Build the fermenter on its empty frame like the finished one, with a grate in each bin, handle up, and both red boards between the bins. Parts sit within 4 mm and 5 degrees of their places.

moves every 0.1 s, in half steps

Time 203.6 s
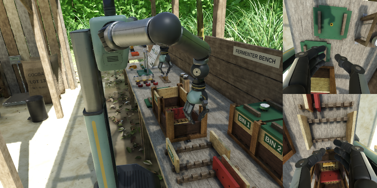C522 R558620455494600500401494484022t500479645i523518647m500519647r477519647e517513409 L542617651499600500599500516024t500522645i523480647m500480647r477480647e483517683

R534538405e476536482
R534538407500502498500
R532538407
R534536407
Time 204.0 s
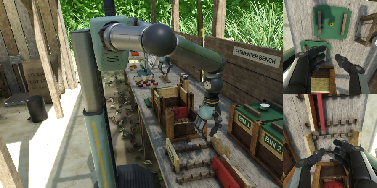C522 R565628434494600500401494485022t500479645i523518647m500519647r477519647e513519405 L542617651499600500599500516024t500522645i523480647m500480647r477480647e483517683

R532536407e507522503
R529536414e513524506
R527538424
R519532448
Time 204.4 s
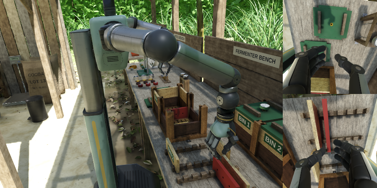C522 R572637415494600500401494485022t500479645i523518647m500519647r477519647e515524407 L542617651499600500599500516024t500522645i523480647m500480647r477480647e483517683

R509524472
R502514489
R500504498
hold
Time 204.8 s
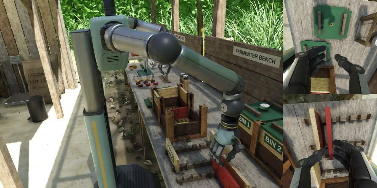C522 R574641411495600500401495485022t500479645i523518647m500519647r477519647e517526408 L542617651499600500599500516024t500522645i523480647m500480647r477480647e483517683

hold
hold
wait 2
R496498503
hold
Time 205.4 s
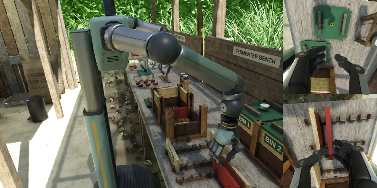C522 R573641412495600499401495485022t500479645i523518647m500519647r477519647e517526408 L542617651499600500599500516024t500522645i523480647m500480647r477480647e483517683

hold
hold
R496508501
R494520499
R494526499502502498500
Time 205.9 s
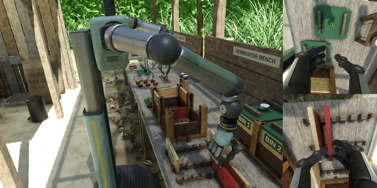C522 R573643412495600499401495485022t500479645i523518647m500519647r477519647e517527408 L542617651499600500599500516024t500522645i523480647m500480647r477480647e483517683

R496524499
R496522499
R498516500t500501500i500498500m500498500r500498500
R498510502t500504500i500495500m500494500r500495500
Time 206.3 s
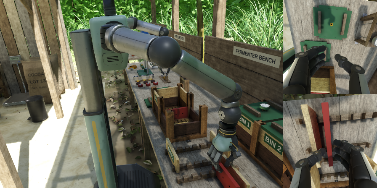C522 R572648411496600500401496486022t500479645i523518647m500519647r477519647e517529408 L542617651499600500599500516024t500522645i523480647m500480647r477480647e483517683

R500506502i500495500r500495500
Rt500504501i500495500m500494500r500495500
Rt500504501i500495500m500494500r500495500
Rt500505500i500495500m500494500r500495500
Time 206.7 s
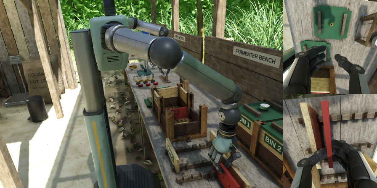C522 R573649412496600500401496486012t500483645i523513647m500513647r477513647e518530409 L542617651499600500599501516024t500522645i523480647m500480647r477480647e483517683

Rt500500499i500494500m500499500r500494500
Rt500508497i500496498m500496498r500497498
Rt500520491i500491496m500490495r500491496
Rt500531483i500486493m500484493r500487493
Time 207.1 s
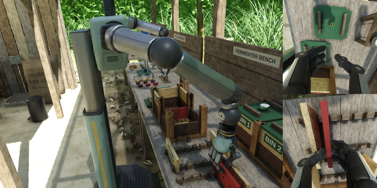C522 R573649411496600500401496486010t500483645i523511647m500511647r477511647e518530409 L542617651499600500599500516024t500522645i523480647m500480647r477480647e483517683

Rt500532481i500484492m500483492r500484492
hold
Ri500483492m500482492
R498494500t500530483
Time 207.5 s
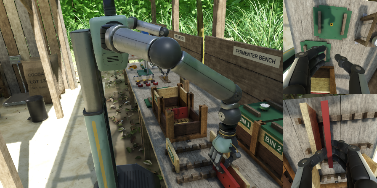C522 R573649411496600500401496486007t500485644i523511647m500511647r477511646e518530409 L542617651499600500599501516024t500522645i523480647m500480647r477480647e483517683

R498478500
R498456500
R498428500
R496406503
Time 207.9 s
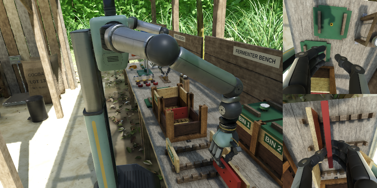C522 R573640411496600500401496486007t500485644i523511647m500511647r477511646e515526406 L542617651499600500599501516024t500522645i523480647m500480647r477480647e483517683

R495400519500504500500
R493406540500512502500
R487424565498522502500e495470497
R482440584498532502500
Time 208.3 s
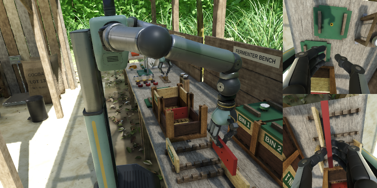C522 R572622417496600501400496492007t500485644i523511647m500511647r477511646e510519403 L542617651500600500599500516024t500522645i523480647m500480647r477480647e483517683

R481450597498536502500
R481454599500536502500
R481454601500536502500e527480517
R481456601500536502500e535468524
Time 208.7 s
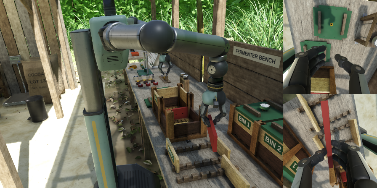C522 R568612438495600501402495518007t500485644i523511647m500511647r477511646e512516405 L542617651499600500599501516024t500522645i523480647m500480647r477480647e483517683

R481458601500534502500e540458531
R481458599500536502500e543464537
R479460601500536502500e544458541
R480468603500536502500e546460545
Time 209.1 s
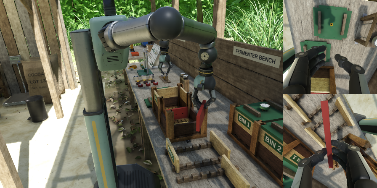C522 R565603460494600502410494543007t500486644i523511647m500511647r477511646e521507412 L542617651499600500599501516024t500522645i523480647m500480647r477480647e483517683

R480474603498538502500e552470552
R479480601498538502500e552480554
R482486603500538502500
R480490603500538502500
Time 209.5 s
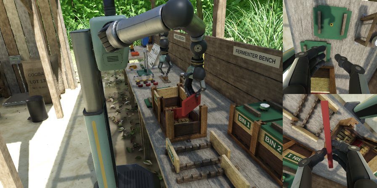C522 R561598486494600503428493569007t500486644i523511647m500511647r477511646e532502424 L542617651499600500599500516024t500522645i523480647m500480647r477480647e483517683

R478494603498538502500e556494575
R480496603498538502500e552478586
R480498605498538502500e546478589
R480496605498538500500e542490590
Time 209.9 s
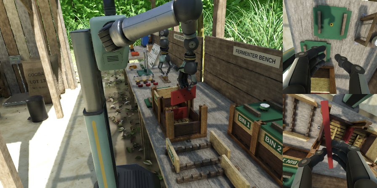C522 R557597509493600503450494586007t500486644i523511647m500511647r477511646e543498441 L542617651499600500599501516024t500522645i523480647m500480647r477480647e483517683

R480496603500538500500e538504587
R481498601500536502500e534510587
R480500595500534502500e528512587
R482504584498530500500e522512579
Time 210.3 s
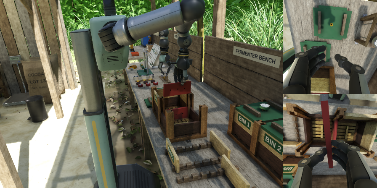C522 R553597529492600504472494596007t500486644i523511647m500511647r477511646e551499461 L542617652500600500599500516024t500522645i523480647m500480647r477480647e483517683

R487508555500520500500e514514554
R492510526500512500500e507512529
R497506507e504506509
R498502498502502500500
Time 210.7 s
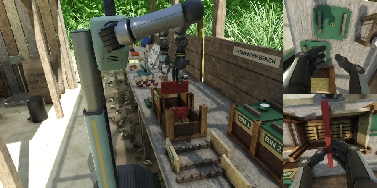C522 R552599540492600504485495599007t500486644i523511647m500511647r477511646e553502469 L542617652499600500599501516024t500522645i523480647m500480647r477480647e483517683

hold
hold
R498498500
hold
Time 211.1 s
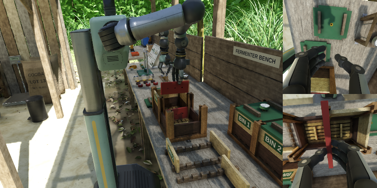C522 R552599540493600505486494599007t500486644i523511647m500511647r477511646e553502469 L542617651499600500599500516024t500522645i523480647m500480647r477480647e483517683

hold
Ri500482491
hold
hold
R497498496
